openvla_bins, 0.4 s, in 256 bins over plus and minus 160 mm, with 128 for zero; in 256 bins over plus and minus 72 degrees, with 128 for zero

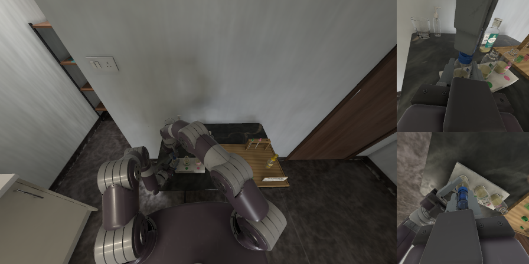R -158 147 847, -1 65 76, 76 -49 43, 26. L -159 189 897, 41 -55 73, 91 32 -27, 39. Base. Head -6 49. Camera 892, 0 -66 -75

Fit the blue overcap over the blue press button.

128 131 132 128 128 128 0 128 128 128 128 128 128 1 128 128 128 128 128
